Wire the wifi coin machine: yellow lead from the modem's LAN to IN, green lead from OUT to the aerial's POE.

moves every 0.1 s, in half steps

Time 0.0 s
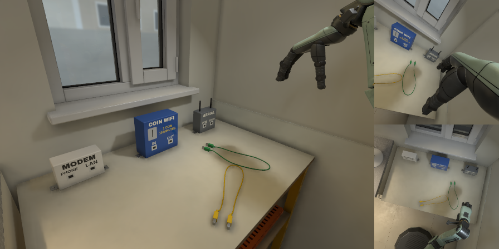C524 R593528408500600500449500586115t519487648i527625649m505626650r484626645e616539333

hold
Rm500498500
Ri497500500m500477498r500488501
Ri495500500m501448482r500451492
Ri494500499m502437455r502431465
Ri495500499m502457451r503444438
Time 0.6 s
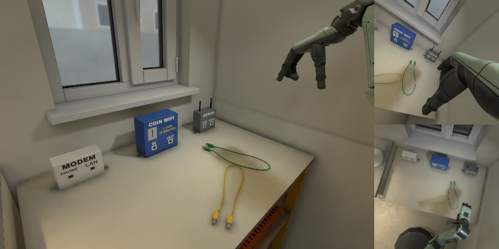C524 R593528408500600500449500586090t519487648i522623649m506570628r483573633e616539333

Rm502483467r504476447
hold
Rm500498492r500499493
Rm500499494r500500498
Rm500500496 B503500500
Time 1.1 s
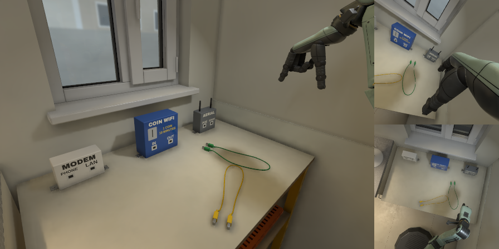C524 R593528408500600500449500586080t520487647i520620650m508552592r487548580e616539333

B512500500
B523500500
B534500500
B543500500
B549500499
